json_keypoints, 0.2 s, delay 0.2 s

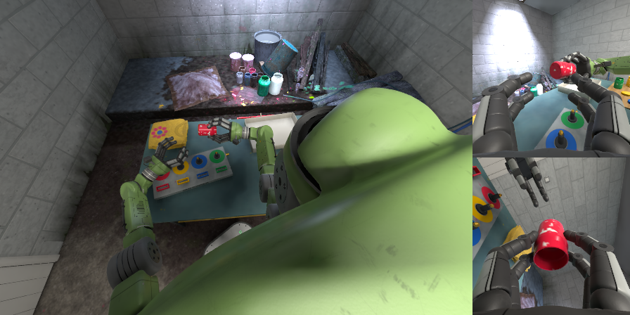R 543 -235 226, 65 76 6, 18 -23 96, 37, tips 19 -26 146, 18 26 146, -18 25 145, -18 -26 146. L 554 -70 224, 25 -96 12, -96 -26 -5, 61, tips 18 39 147, 18 -38 147, -18 -38 147, -18 38 147. Base. Head -37 60. Camera 86 -41 813, 39 -30 -87, -60 -80 0
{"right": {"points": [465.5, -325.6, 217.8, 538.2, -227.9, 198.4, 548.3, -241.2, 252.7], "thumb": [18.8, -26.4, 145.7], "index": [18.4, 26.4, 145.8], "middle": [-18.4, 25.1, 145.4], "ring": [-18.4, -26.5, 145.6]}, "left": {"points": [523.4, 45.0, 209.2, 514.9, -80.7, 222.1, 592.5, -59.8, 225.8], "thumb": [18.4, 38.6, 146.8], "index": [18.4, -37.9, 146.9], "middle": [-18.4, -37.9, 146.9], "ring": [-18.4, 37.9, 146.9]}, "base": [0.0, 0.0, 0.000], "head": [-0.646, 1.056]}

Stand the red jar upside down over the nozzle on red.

{"right": {"points": [430.3, -293.3, 204.4, 481.3, -184.5, 184.1, 489.5, -188.9, 225.3], "thumb": [17.8, -7.1, 138.8], "index": [20.4, -4.6, 133.8], "middle": [-16.4, -1.9, 135.4], "ring": [-16.4, 3.5, 133.6]}, "left": {"points": [516.1, 51.5, 202.5, 477.5, -69.1, 204.6, 557.4, -67.4, 216.3], "thumb": [18.4, 38.4, 146.8], "index": [18.4, -38.2, 146.9], "middle": [-18.4, -38.2, 146.9], "ring": [-18.4, 38.2, 146.9]}, "base": [-0.1, 0.0, 0.000]}
